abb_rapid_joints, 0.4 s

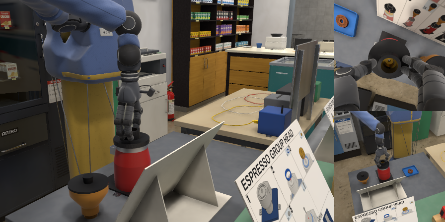R joints 116 48 -133 108 -64 10 -153, 727 -368 210, 0 0 -100, 48 -88 0, 66, tips 0 -45 176, 15 43 178, -15 43 178. Torso joints 734. Base. Camera 1568 -1038 588, -68 68 -28, 71 71 0
MoveAbsJ [116.2,47.5,-132.7,107.9,-63.6,9.6,-152.6], vmax, fine, tool0;
g_MoveTo 65.7;
Set_thumb [0.0,-45.0,176.1];
Set_index [15.2,43.3,178.2];
Set_middle [-15.2,43.1,177.7];
Set_torso [734.3];
Set_base [0.0,0.0,0.0];

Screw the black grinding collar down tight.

MoveAbsJ [114.7,48.5,-129.9,107.7,-65.6,9.0,-153.0], vmax, fine, tool0;
g_MoveTo 52.9;
Set_thumb [0.0,-37.8,176.5];
Set_index [15.2,36.4,178.2];
Set_middle [-15.2,35.7,178.2];
Set_torso [733.3];
